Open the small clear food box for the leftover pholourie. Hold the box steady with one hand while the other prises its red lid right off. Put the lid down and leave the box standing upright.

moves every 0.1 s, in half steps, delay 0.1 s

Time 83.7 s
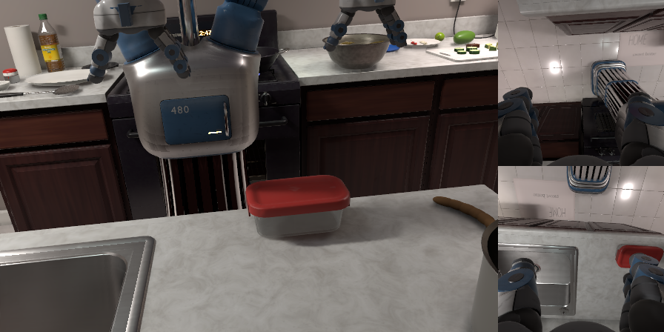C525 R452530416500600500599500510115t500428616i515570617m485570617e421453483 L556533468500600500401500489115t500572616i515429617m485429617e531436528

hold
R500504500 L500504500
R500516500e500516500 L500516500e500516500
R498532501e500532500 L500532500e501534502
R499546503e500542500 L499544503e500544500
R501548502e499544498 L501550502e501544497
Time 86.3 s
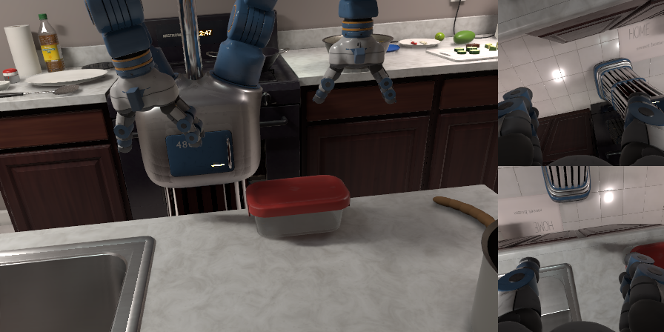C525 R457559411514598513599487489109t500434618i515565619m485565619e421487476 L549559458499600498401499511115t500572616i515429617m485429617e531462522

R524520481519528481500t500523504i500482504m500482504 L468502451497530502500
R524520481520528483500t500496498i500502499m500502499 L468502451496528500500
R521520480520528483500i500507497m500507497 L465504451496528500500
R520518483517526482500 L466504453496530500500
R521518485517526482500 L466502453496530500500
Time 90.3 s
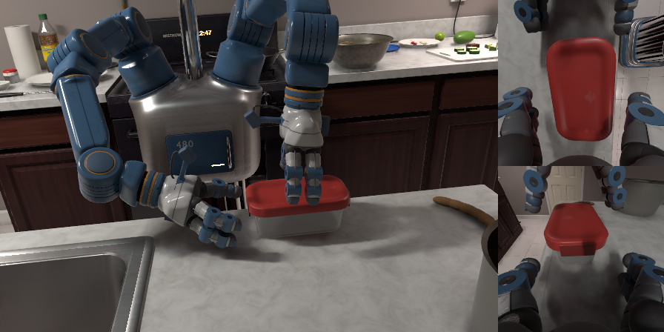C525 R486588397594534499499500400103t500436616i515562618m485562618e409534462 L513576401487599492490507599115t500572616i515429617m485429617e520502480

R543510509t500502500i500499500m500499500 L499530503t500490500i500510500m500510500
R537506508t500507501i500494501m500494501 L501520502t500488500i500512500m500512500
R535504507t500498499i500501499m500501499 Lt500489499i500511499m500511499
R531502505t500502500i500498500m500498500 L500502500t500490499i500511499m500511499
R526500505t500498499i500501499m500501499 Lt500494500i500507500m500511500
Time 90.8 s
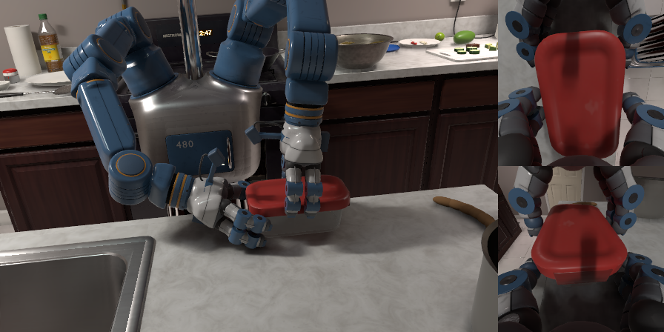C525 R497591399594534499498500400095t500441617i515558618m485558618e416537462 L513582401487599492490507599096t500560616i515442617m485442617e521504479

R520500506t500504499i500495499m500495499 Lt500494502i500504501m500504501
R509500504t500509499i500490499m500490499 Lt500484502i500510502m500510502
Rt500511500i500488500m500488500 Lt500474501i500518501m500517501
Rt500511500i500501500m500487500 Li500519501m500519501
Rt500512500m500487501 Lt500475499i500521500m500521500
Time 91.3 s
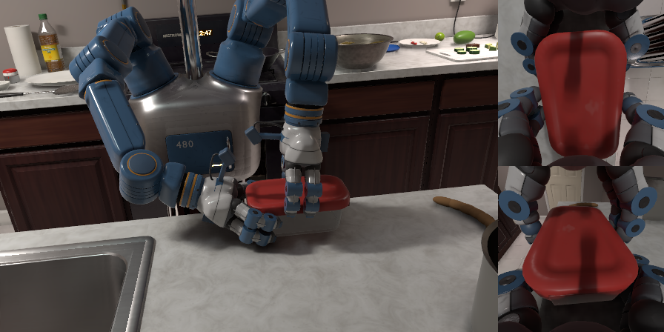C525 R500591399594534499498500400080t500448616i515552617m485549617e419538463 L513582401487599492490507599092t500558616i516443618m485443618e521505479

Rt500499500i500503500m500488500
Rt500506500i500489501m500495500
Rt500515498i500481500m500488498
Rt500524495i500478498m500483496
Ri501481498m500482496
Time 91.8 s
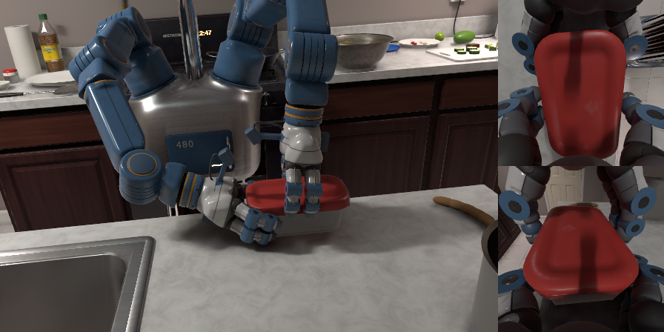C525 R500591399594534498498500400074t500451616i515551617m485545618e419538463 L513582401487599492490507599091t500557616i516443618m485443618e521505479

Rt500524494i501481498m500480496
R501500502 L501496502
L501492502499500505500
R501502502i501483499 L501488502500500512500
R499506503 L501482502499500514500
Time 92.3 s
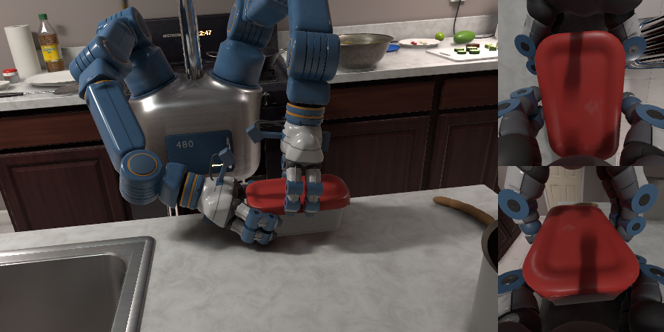C525 R501591399594534499498501400072t500452616i515549617m485545617e419538463 L513582401484598491489507599091t500557616i515443618m485443618e521504480

R498508501498500501500 L502478499498500513500
R498506501 L503482501498500513500
R500508500 L503482501500500512500
L505478501500500507500
L507476500
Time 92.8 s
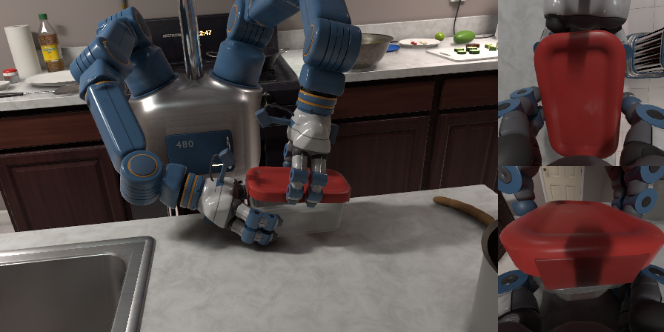C525 R501591399594534498498500400071t500453615i515548617m485545618e419539463 L514576401473596490488507599091t500557616i515443618m485443618e526504481

L508474502
L508476502
hold
L502498499
L500502500502500499500
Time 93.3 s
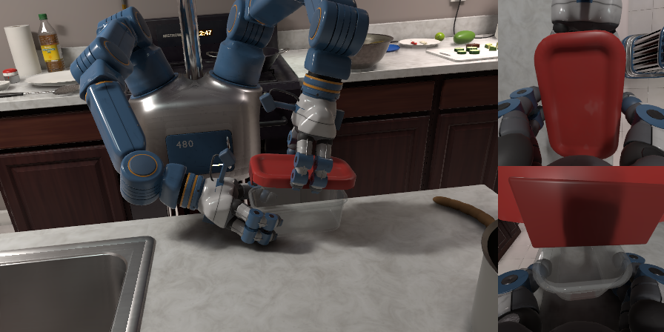C525 R501591399594534498498500400071t500453615i516548617m485545618e419539463 L516571401473596490488507599091t500557616i515443618m485443618e527502482

L500500500
hold
Rt500514498i500491500m499487498 L504500500500498500500
R498504501t500502500i500498500m500498500 L512498497499490498500
R498502501t500499500i500501500m500501500 L522496498501480497500
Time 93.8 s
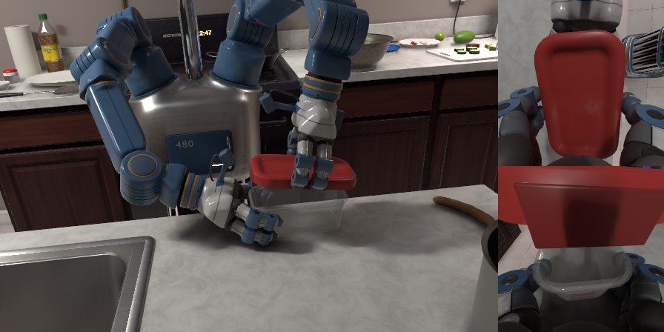C525 R501591399594534498498500400072t500453615i516548617m485546617e419539463 L516571401473596490487507599091t500557616i515443618m485443618e526503482

R500498500t500499500i500501500m500501500 L529494498503470498500
R498496501t500498500i500502500m500502500 L534492498503466498500
Rt500498500i500502500m500502500 L538492498502464496500
Rt500492500i500507500m500508500 L538494498502462496500
Rt500487500i500512500m500513500 L537496499502462496500
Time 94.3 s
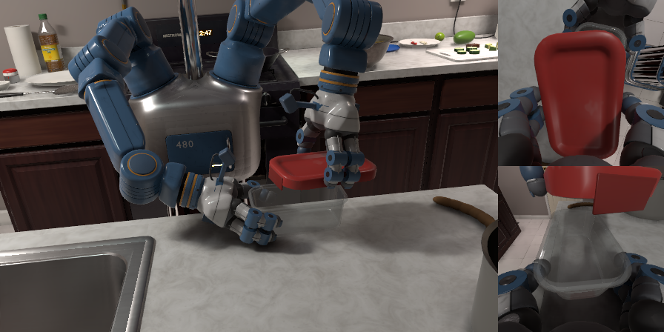C525 R500591400594534498498500400077t500450615i516551617m485548618e419538463 L525570401480597485459505591091t500557616i515443618m485443618e527500483

R497498499t500484500i500515500m499517500 L538500498502464496500
Rt500487500 L538502498502464496500
R490498499t500498500i500501500m500502499 L539504499503462498500
R470496497t500497500i500502500m500503499 L537504499503462498500
R450490495t500494500i500506500m500507500 L538504498502462496500
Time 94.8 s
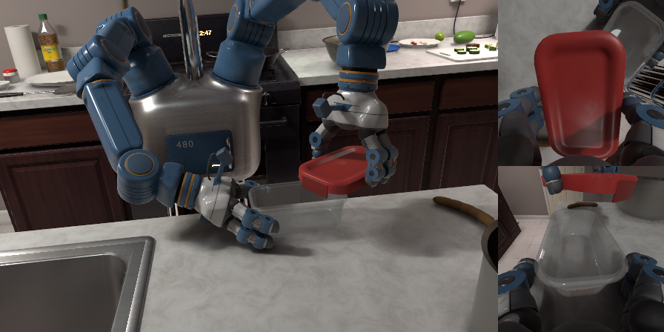C525 R499591399594534498498500400106t500435616i516564618m485563618e418537462 L536570400488598483430504571091t500557616i515443618m485443618e528500484

R442480500t500494501m500508500 L538504498502464496500
R440464509t500496500 L538502498502464496500
R445446522t500498500 L539502499502462496500
R450434533 L537504499502462496500
R453430538e443414518 L537504499502464496500
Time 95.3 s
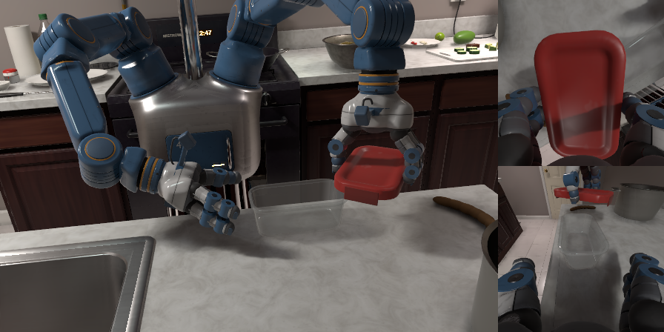C525 R483582401594534498498500400115t500429616i516571617m485571618e404526462 L546572399498598483409505542091t500557616i515443618m485443618e527503482

R455432537 L536510497502466496500
R460438534 L532522499502470496500
R471452525 L523538500502478499500
R485476514 L512556500500488500500
R498492504 L504566500
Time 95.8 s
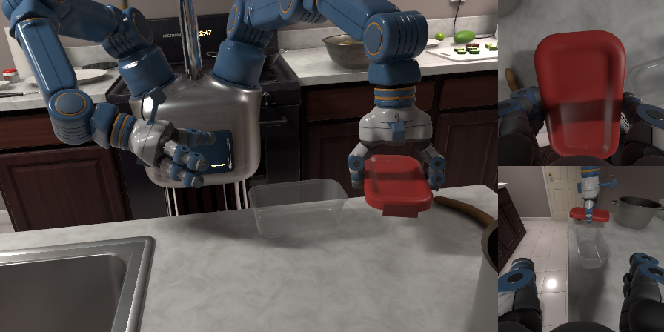C525 R473566410594534498498500400115t500428616i516571617m485571618e391507468 L554578398504599485402506517091t500557616i515443618m485443618e527512479

L502564499
L500552500
L501534502
L500518500
hold
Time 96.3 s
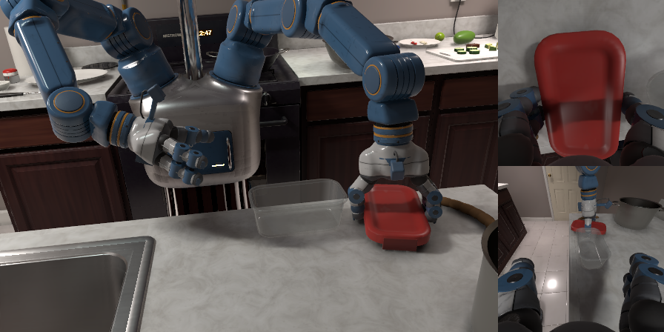C525 R473566410594534498498500400115t500428616i516571617m485571618e391506468 L555592398504599485401507516091t500557616i515443618m485443618e528520478

L498500501
hold
hold
Lt500485501i499513501m500513501
Lt500498500i500502500m500502500
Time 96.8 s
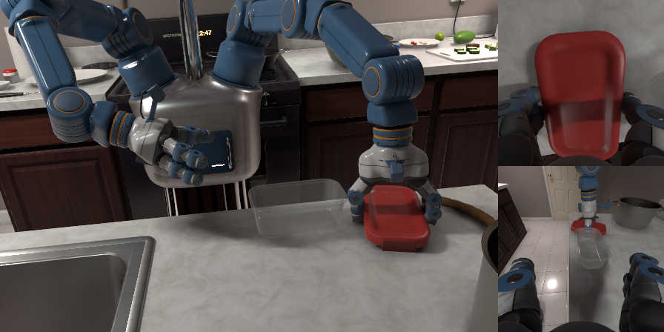C525 R473566410594534498498500400115t500428616i516571617m485571618e391506468 L554593398504599485402507516091t500557616i515443618m485443618e528521478

Lt500501500i500499500m500499500
Lt500501500i500499500m500499500
Lt500501500i500498500m500498500
Lt500502500i500498500m500498500
Lt500508500i500493500m500493500
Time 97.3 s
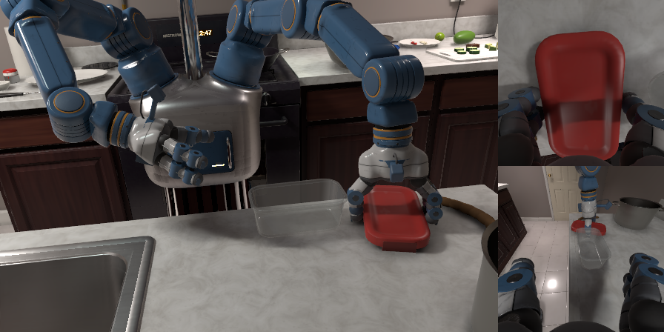C525 R473566410594534498498500400115t500428616i516571617m485571618e391506468 L554593398504599485402507516097t500560616i515440617m485440617e528521478

Lt500510500i500492500m500492500
Lt500507500i500494500m500494500
Li500498500m500498500
L501494502t500503500i500497500m500497500
L501478502t500503500i500497500m500497500
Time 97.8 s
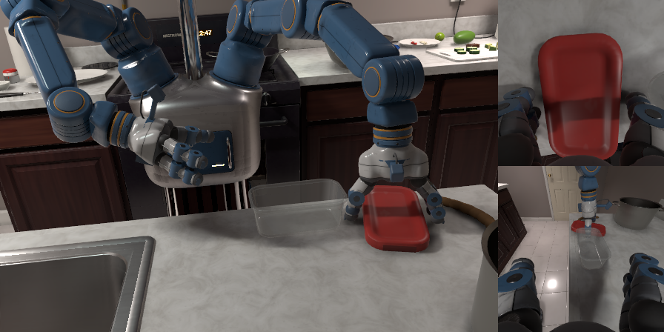C525 R473566410594534498498500400115t500428616i516571617m485571618e391506468 L554593398504599485402507516113t500569616i515433617m485433617e528521478

L499458503m500497500
L498436508
L497424518
L498416527
L497420530
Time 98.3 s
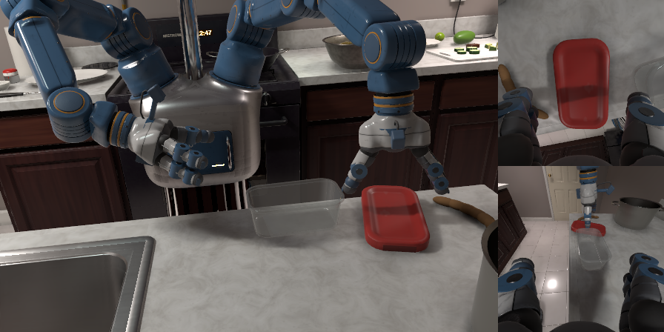C525 R473566410594534498498500400115t500428616i516571617m485571618e391506468 L554578401504599485402507516115t500572616i515430617m485429617e528510480

L498434527
L496454521
L499476510
hold
hold
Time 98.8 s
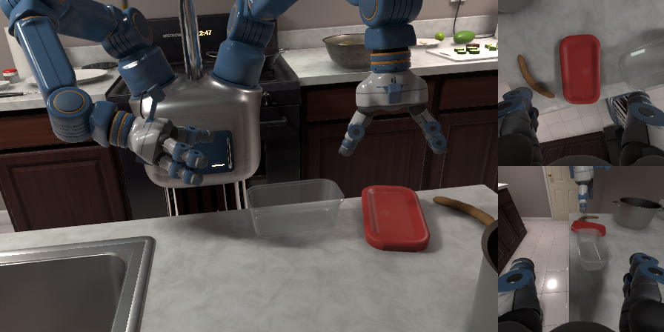C525 R473566410594534498498500400115t500428616i516571617m485571618e391506468 L554565406504599485402507516115t500572616i515430617m485429617e528495486

hold
hold
hold
hold
hold
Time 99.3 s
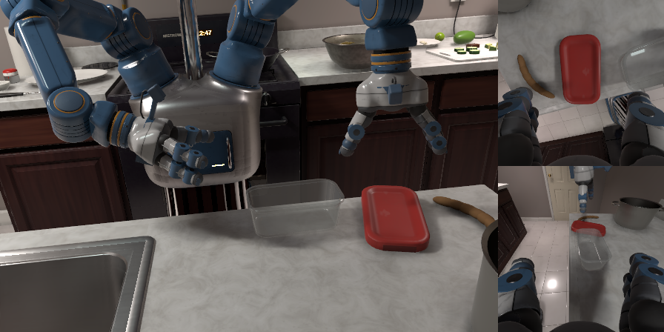C525 R473566410594534498498500400115t500428616i516571617m485571618e391506468 L554565406504599485402507516115t500572616i515430617m485429617e528496486

hold
hold
hold
hold
hold
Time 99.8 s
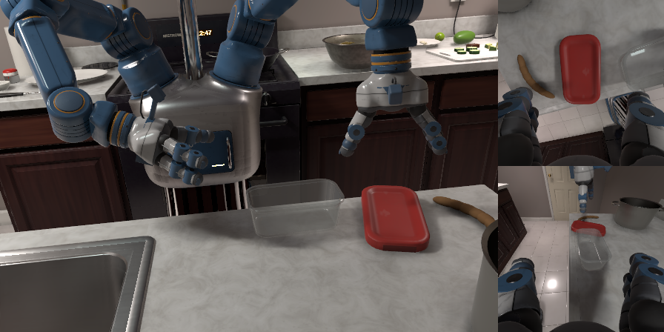C525 R473566410594534498498500400115t500428616i516571617m485571618e391506468 L554565406504599485402507516115t500572616i515430617m485429617e528496486

hold
hold
hold
hold
hold
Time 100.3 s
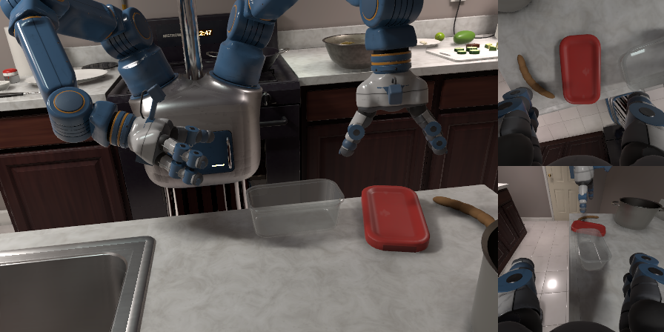C525 R473566410594534498498500400115t500428616i516571617m485571618e391506468 L554565406504599485402507516115t500572616i515430617m485429617e528496486

done
